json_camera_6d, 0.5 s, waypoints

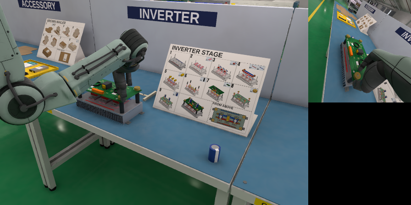R -128 -32 901, -2 87 50, -34 -47 81, 21, tips 20 28 148, 20 85 150, 8 52 89, -13 48 79. Base. Camera 517, 0 -89 -46
{"arm": {"position": [-0.128, -0.032, 0.901], "rotation": [-0.940, 0.152, -0.306, -0.341, -0.474, 0.812], "gripper": 0.021, "thumb": [0.020, 0.028, 0.148], "index": [0.020, 0.085, 0.150], "middle": [0.008, 0.052, 0.089], "ring": [-0.013, 0.048, 0.079]}, "base": [0.000, 0.000, 0.000]}

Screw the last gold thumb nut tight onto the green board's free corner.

{"arm": {"position": [-0.128, -0.032, 0.901], "rotation": [-0.940, 0.152, -0.306, -0.341, -0.474, 0.812], "gripper": 0.013, "thumb": [0.019, 0.033, 0.148], "index": [0.021, 0.076, 0.150], "middle": [0.008, 0.053, 0.090], "ring": [-0.013, 0.048, 0.080]}, "base": [0.000, 0.000, 0.000]}
